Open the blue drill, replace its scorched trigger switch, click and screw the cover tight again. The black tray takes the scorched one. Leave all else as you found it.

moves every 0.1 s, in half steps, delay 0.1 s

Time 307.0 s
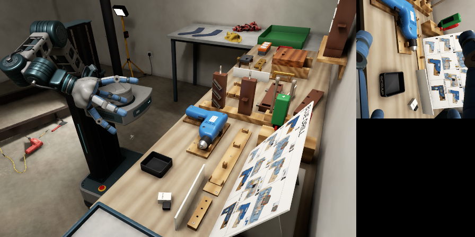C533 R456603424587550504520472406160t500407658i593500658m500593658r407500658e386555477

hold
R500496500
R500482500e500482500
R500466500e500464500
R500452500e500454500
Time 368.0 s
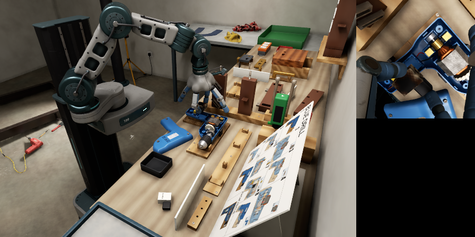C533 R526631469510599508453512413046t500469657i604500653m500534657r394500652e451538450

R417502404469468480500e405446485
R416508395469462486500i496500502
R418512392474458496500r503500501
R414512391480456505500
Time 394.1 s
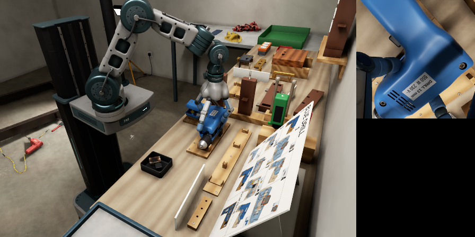C533 R536636454500600501586500449064t500459657i623500638m500542657r375500637e473537447

R502516500
R500514500
R498512500
R500510500
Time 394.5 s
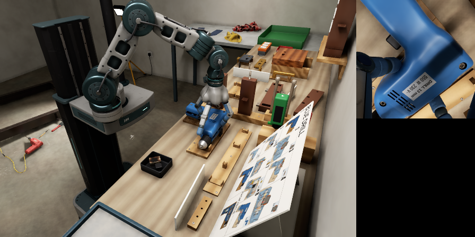C533 R536640454500600501586500449064t500459657i623500638m500542657r375500637e474538447

R500508500
R500504500
R500502500
hold
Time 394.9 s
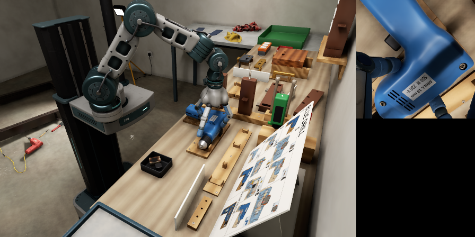C533 R536641454500600501586500449064t500459657i623500638m500542657r375500637e475538447

hold
R500502500
R500506500
R500510500
R500512500
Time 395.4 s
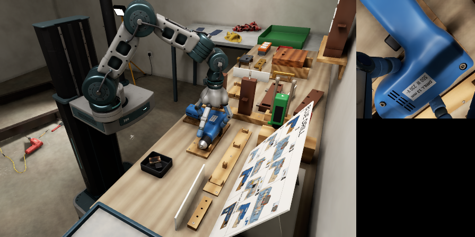C533 R536642454500600501586501449064t500459657i623500638m500542657r375500637e475539447

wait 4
R500514500
R500520500
R500526500
R500530500
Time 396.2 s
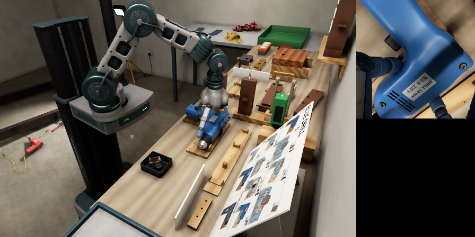C533 R536642454500600502586501449064t500458657i623500638m500542657r375500637e475539447

R500532500
R500534500
hold
R500534500
R500536500
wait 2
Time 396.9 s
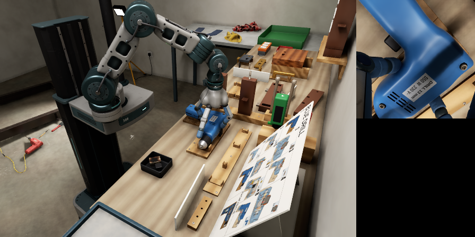C533 R536642454500600502586501449064t500459656i623500638m500542657r375500637e476539446

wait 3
R500536500496502500500
R500536500494502500500
R500538500492500499500
R500538500492500497500
R500538500492502497500
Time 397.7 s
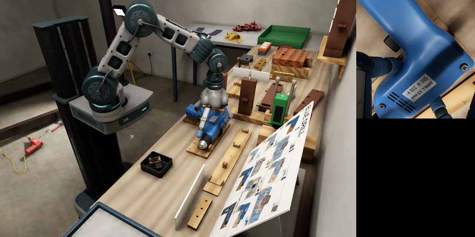C533 R536642455500600499586499449064t500458656i623500638m500542657r375500637e476539448

R500536500492500499500
R500538500492500499500
hold
hold
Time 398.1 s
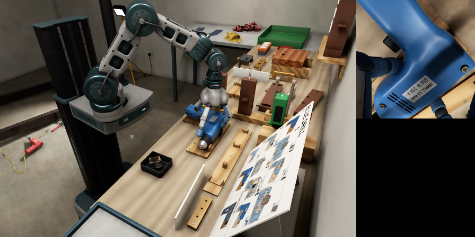C533 R536643455501600495586497449064t500459656i623500638m500542657r375500637e476539449

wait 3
R500538498
hold
hold
R500520498t500521494i501500499m500465485
R498504498t500501500i501500500m500500501
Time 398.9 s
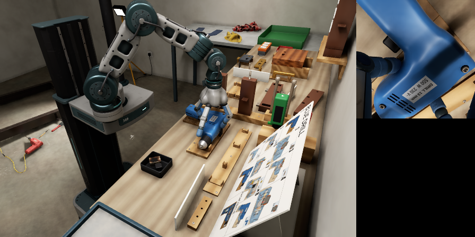C533 R536642455501600495586497449065t500459656i623500638m500542657r375500637e476539449

R498500498t500498500i501500500m500502500
R498498498t500496500i499500500m500504500
R498490498t500490500m500510499
R500480500t500485501i499500500m500514500r500500501
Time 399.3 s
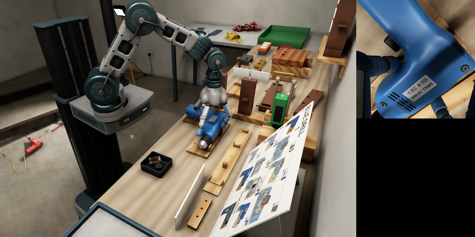C533 R536641454501600494586496449076t500453657i623500638m500548657r375500637e475538449

R500468500t500489501i501500500m500510500
R500462500t500495500r501500501
R500466500
R500476500
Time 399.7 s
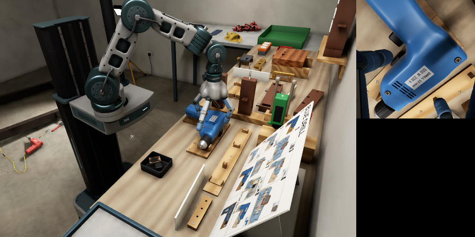C533 R536635454501600494586496449096t500442657i624500638m500557657r376500638e472536449

R502486500
R500496500
hold
hold
hold
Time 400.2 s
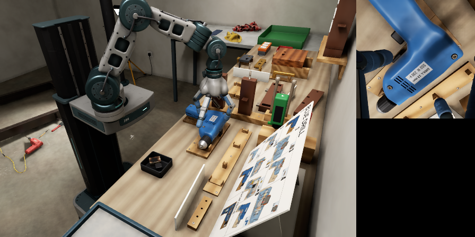C533 R536632454501600494586496449096t500442657i624500638m500557657r376500638e471535449

R477496508
R454490521502498500500
R437488531
R433490539502498502500
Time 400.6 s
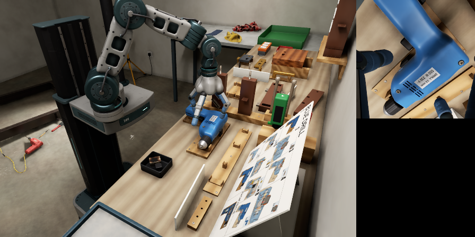C533 R528631458502600495586496449096t500442657i624500638m500557657r376500638e464532449

R440496550504498502500
R448500556504500502500
R463506559504502504500
R478508557504502504500
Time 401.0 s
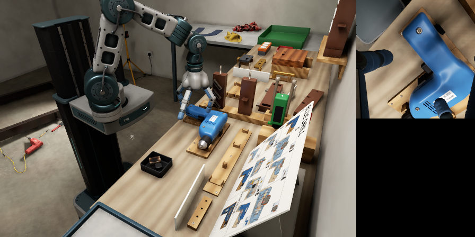C533 R517630469501600497586498449096t500442657i624500638m500557657r376500638e458530451

R489506535
hold
hold
hold
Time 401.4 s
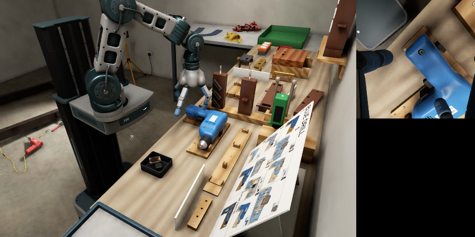C533 R516631474499600498586499449096t500442657i624500638m500557657r376500638e458530452

hold
R502466500
R504430498
R506406496
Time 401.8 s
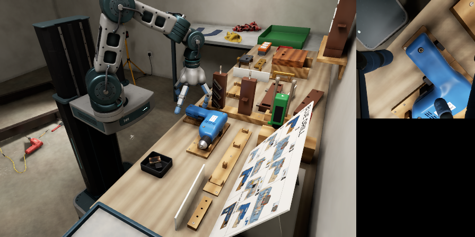C533 R516627474499600498586500449096t500442657i624500638m500557657r376500638e458529451

R508398495
R517398491
R523406488
R525426486
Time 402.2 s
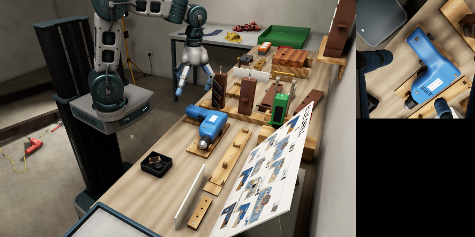C533 R519603472500600498586500449096t500442657i624500638m500557657r376500638e453527449

R523446488
R515472493
hold
hold
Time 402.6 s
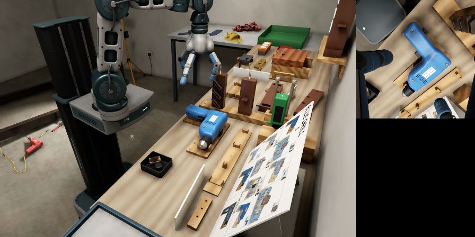C533 R522596470499600498586500449096t500442657i624500638m500557657r376500638e454527449

R500500500
hold
B505500500
B517500500
B532500500
